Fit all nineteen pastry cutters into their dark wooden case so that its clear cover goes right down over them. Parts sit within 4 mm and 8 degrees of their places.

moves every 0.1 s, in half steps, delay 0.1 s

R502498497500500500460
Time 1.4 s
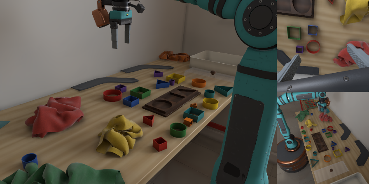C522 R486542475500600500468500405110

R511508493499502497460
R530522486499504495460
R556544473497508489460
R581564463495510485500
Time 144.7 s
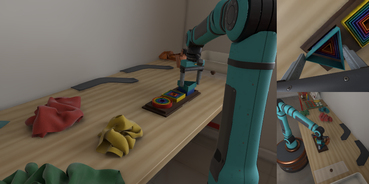C522 R569601520500600500408500462085

R502536497
R502524497
R501512498
hold
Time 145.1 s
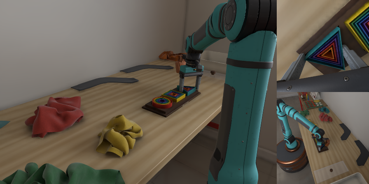C522 R570607519500600500408500462085

hold
hold
R501498498500500500511
hold
hold
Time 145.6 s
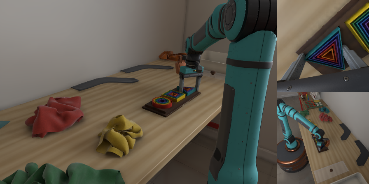C522 R570608520500600500408500462096

hold
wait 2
R501484498
R501462498
R509448508500504500500
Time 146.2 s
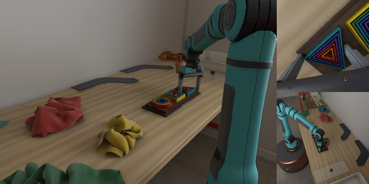C522 R570606520500600500408500462096

R522452525500510500500
R543462552500518500500
R562470578500526500500
R575472595500532500460
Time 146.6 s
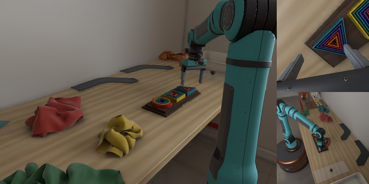C522 R576598528500600500404500471096

R583476602500534500460
R583478605500534500460
R585482606500534500477
R585484606501536498500
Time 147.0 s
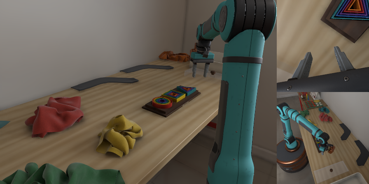C522 R590594547499600499400499492046

R585490606501536498500
R585492606501536498500
R584498608501534498500
R581500601501532498500
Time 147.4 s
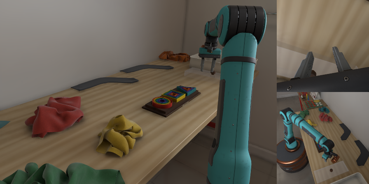C522 R605593566500600499401500514046

R571504591500530500500
R559506572502524501500
R543508552502518501500
R528506531501510498500
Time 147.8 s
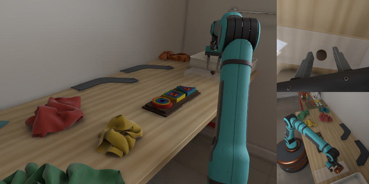C522 R616595580499600500404499529046

R515502514501506498500
R505500503
hold
hold
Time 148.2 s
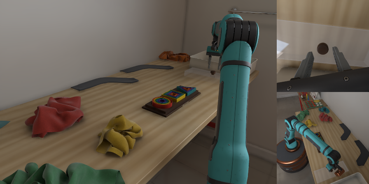C522 R618596582500600500405500532046

R501512498
R502524497
R502534497
R502534497
R501526498
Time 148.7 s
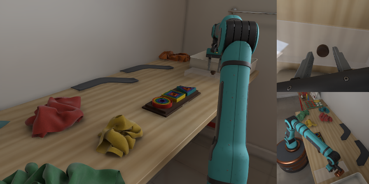C522 R618600582500600500405500532046

R501520498
hold
hold
hold
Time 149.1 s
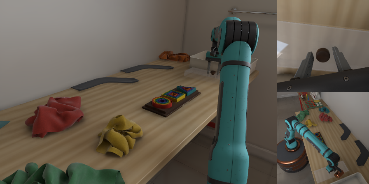C522 R618604582500600500405500532046

R501496498500500500477
hold
hold
hold
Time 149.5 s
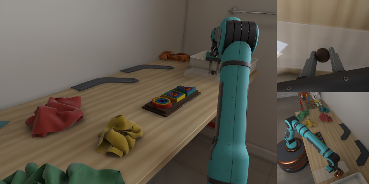C522 R618604582500600500405500532029

R500490496
R500474496
R495464490500496500500
R482464475502488501500
R464470455500476500500
